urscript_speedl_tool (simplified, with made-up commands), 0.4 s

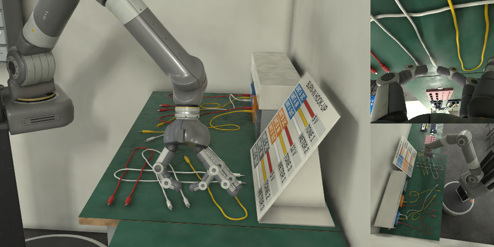R 1 525 939, -2 94 -33, 97 -5 -22, 19, tips 0 -22 158, 30 125 157, 0 20 160, -30 122 159. Base. Camera 560, 0 35 94, 100 0 0

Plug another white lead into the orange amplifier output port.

speedl(in_tool([0.018, 0.002, 0.043, -0.02, 0.01, -0.08]), a=5)
rq_move(223)
set_thumb([0.000, 0.000, 0.000])
set_index([0.000, 0.000, 0.000])
set_middle([0.000, 0.000, 0.000])
set_ring([0.000, 0.000, 0.000])
set_base([0.000, 0.000, 0.000])
